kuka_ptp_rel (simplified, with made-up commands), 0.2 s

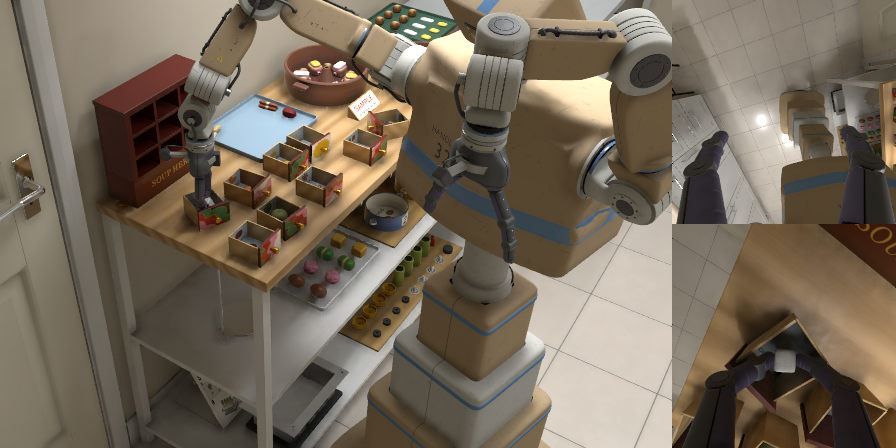R joints -47 132 -3 96 -30 22 -97, 338 -532 39, 0 0 -100, -72 -69 0, 20, tips 0 -17 146, 0 19 146. L joints 163 -1 -146 78 -66 80 -123, 364 186 418, 0 0 -100, 0 -100 0, 126, tips 0 75 146, 0 -74 147. Torso joints 548. Base. Camera 1153 721 1158, -55 -56 -62, -73 68 4

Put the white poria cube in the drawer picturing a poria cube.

R: PTP_REL {A1 -0.15, A2 0.02, A3 0.05, A4 -0.24, A5 0.05, A6 0.13, A7 -0.06}
R: GRIP(5.0)
R: SET_thumb({thumb_x 0.0, thumb_y -1.6, thumb_z 1.0})
R: SET_index({index_x 0.0, index_y 2.7, index_z 0.5})
